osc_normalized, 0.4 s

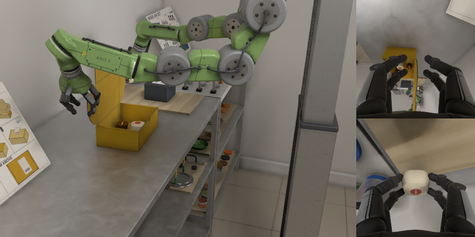R 696 -473 73, 36 -14 -92, 35 94 0, 50, tips 19 -32 146, 18 33 146, -18 33 146, -18 -32 146. L 610 220 189, 1 -44 -90, 100 3 0, 36, tips 18 26 147, 18 -26 147, -18 -26 147, -18 26 147. Base. Camera 30 1438 720, 20 -90 -39, -97 -23 3

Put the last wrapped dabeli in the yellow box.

[-0.178, 0.268, 0.338, 0.008, 0.012, 0.051, 0.45, 0.000, 0.000, 0.000, 0.000, 0.000, 0.000, 0.000, 0.000, 0.000, 0.000, 0.000, 0.000, 0.000, 0.000, 0.000, 0.000, 0.000, 0.000, 0.43, 0.000, 0.000, 0.000, 0.000, 0.000, 0.000, 0.000, 0.000, 0.000, 0.000, 0.000, 0.000, 0.000, 0.000, 0.000]
